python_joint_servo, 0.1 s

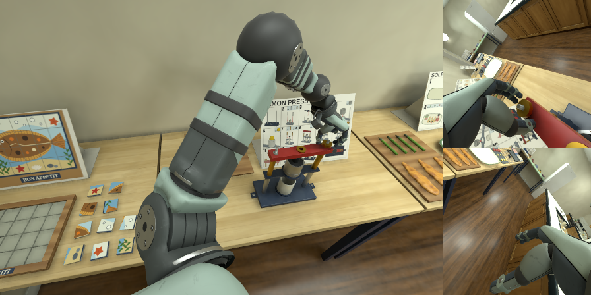R joints 167 21 31 130 52 -10 19, 443 -221 1182, 0 0 -100, 91 -42 0, 81, tips 13 -8 103, 20 86 105, 5 88 106, -9 34 55. L joints 141 17 -22 86 -35 -25 -34, 576 326 1120, -1 0 -100, -86 50 1, 42, tips 13 -12 104, 20 -66 106, 5 -66 105, -9 -34 53. Torso joints 818. Base. Head 65 46. Camera 88 73 1552, 29 63 -72, 91 -42 0
right.servo_j([2.919, 0.373, 0.540, 2.262, 0.903, -0.168, 0.337])
right.gripper.move(0.081)
right.move_thumb(0.013, -0.008, 0.103)
right.move_index(0.020, 0.086, 0.105)
right.move_middle(0.005, 0.088, 0.106)
right.move_ring(-0.009, 0.034, 0.055)
left.servo_j([2.455, 0.300, -0.379, 1.498, -0.619, -0.437, -0.598])
left.gripper.move(0.042)
left.move_thumb(0.013, -0.012, 0.104)
left.move_index(0.020, -0.066, 0.106)
left.move_middle(0.005, -0.066, 0.105)
left.move_ring(-0.009, -0.034, 0.053)
torso.move(0.818)
base.move(0.000, 0.000, 0.000)
head.move(1.137, 0.809)

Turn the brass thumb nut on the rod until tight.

right.servo_j([2.917, 0.374, 0.538, 2.259, 0.902, -0.167, 0.334])
right.move_index(0.020, 0.088, 0.106)
right.move_middle(0.005, 0.088, 0.105)
right.move_ring(-0.009, 0.033, 0.055)
left.servo_j([2.528, 0.158, -0.361, 1.685, -0.352, -0.213, -0.266])
left.gripper.move(0.041)
left.move_thumb(0.012, -0.012, 0.104)
left.move_index(0.020, -0.067, 0.106)
left.move_ring(-0.009, -0.034, 0.055)
